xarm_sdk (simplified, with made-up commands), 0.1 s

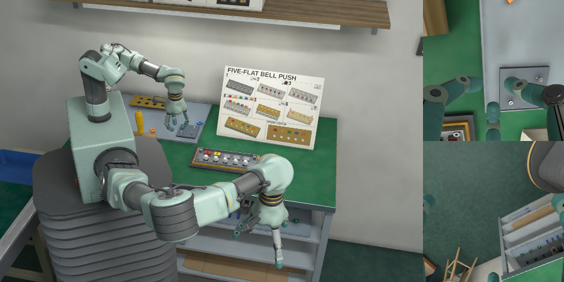R 383 -437 276, 0 0 -100, 0 100 0, 142, tips 0 -82 147, 71 41 147, -71 41 147. L 342 420 80, 1 9 -100, 0 100 9, 31, tips 0 23 147, 20 -11 147, -20 -12 147. Base. Camera -16 -1226 1254, 24 76 -60, 96 -30 0
right.set_servo_cartesian([382.9, -437.2, 276.4, 179.9, -0.1, 179.9])
right.set_gripper_position(850)
right.move_thumb(0.0, -81.8, 146.7)
right.move_index(70.7, 40.8, 146.7)
right.move_middle(-70.7, 40.8, 146.7)
left.set_servo_cartesian([342.3, 420.1, 79.6, 174.9, 0.3, 179.9])
left.set_gripper_position(184)
left.move_thumb(0.0, 23.4, 146.6)
left.move_index(20.5, -11.4, 146.8)
left.move_middle(-20.2, -11.8, 146.7)
base.move(0.0, 0.0, 0.0)

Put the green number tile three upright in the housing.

right.set_servo_cartesian([383.0, -437.3, 276.4, 179.9, 0.0, 179.9])
left.set_servo_cartesian([296.5, 476.6, 79.5, 174.9, 0.0, 191.4])
left.move_thumb(0.0, 23.3, 146.5)
left.move_index(20.1, -11.3, 146.8)
left.move_middle(-20.2, -11.6, 146.8)
base.move(0.0, -0.1, 0.0)
